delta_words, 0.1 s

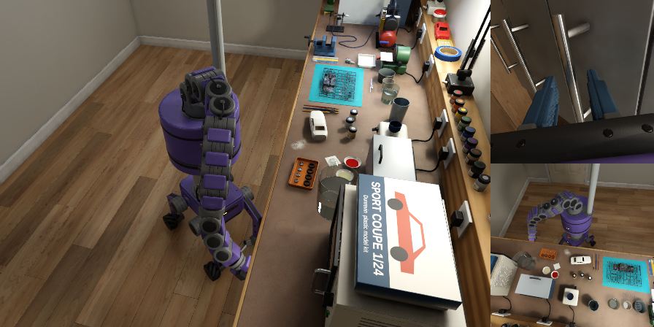R 25 1298 682, 65 72 -25, 70 -69 -17, 38. Base. Camera 1793, -2 69 72, 100 3 0

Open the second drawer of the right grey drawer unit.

R right 10 down 9 near 3 tipaway 0 B500500500
